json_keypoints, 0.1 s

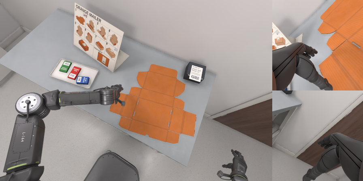R 595 -491 46, 25 -4 -97, 96 -11 26, 81, tips 13 -10 103, 18 89 104, 3 90 105, -11 90 102, -24 88 86. L 578 219 87, -8 -2 -100, -97 -24 9, 81, tips 13 10 103, 18 -89 104, 3 -90 105, -11 -90 102, -24 -88 86. Base. Camera 377 -4 851, 34 18 -92, 51 -86 2
{"right": {"points": [564.3, -485.8, 161.8, 546.2, -485.6, 32.9, 642.9, -496.8, 58.6], "thumb": [12.6, -10.4, 103.3], "index": [17.7, 89.0, 104.3], "middle": [3.3, 89.7, 105.3], "ring": [-10.5, 90.0, 102.2], "little": [-23.6, 87.9, 85.7]}, "left": {"points": [588.2, 221.1, 206.8, 529.4, 206.9, 91.6, 626.7, 231.2, 82.9], "thumb": [12.7, 10.4, 103.3], "index": [17.7, -89.1, 104.2], "middle": [3.3, -89.6, 105.2], "ring": [-10.5, -90.1, 102.1], "little": [-23.7, -88.0, 85.7]}, "base": [0.0, 0.0, 0.000]}

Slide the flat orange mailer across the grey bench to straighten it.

{"right": {"points": [646.4, -393.3, 163.7, 603.3, -392.3, 41.0, 703.7, -391.1, 47.0], "thumb": [12.5, -10.3, 103.3], "index": [17.8, 89.0, 104.3], "ring": [-10.6, 89.9, 102.2], "little": [-23.7, 87.8, 85.8]}, "left": {"points": [588.2, 221.6, 206.7, 529.4, 207.2, 91.6, 626.6, 231.5, 82.8], "thumb": [12.7, 10.3, 103.3], "little": [-23.7, -87.9, 85.7]}}
